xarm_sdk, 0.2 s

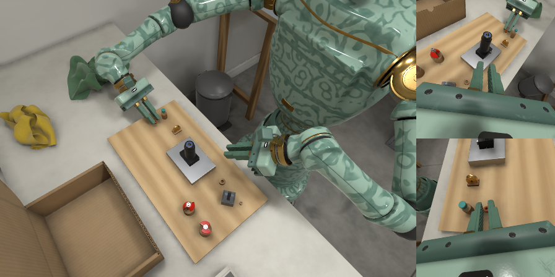R 595 -178 36, -21 73 -65, 96 29 1, 11. L 502 94 136, 49 -66 -57, -80 -60 0, 11. Base. Camera 729 306 697, -31 -42 -85, -83 56 2
right.set_servo_cartesian([595.2, -178.4, 35.6, 179.1, -49.1, 107.3])
right.set_gripper_position(85)
left.set_servo_cartesian([501.8, 93.6, 136.0, 179.9, -55.3, -53.2])
left.set_gripper_position(83)
base.move(0.0, 0.0, 0.0)

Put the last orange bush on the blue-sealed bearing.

right.set_servo_cartesian([595.6, -177.5, 34.8, 179.0, -49.1, 107.3])
right.set_gripper_position(73)
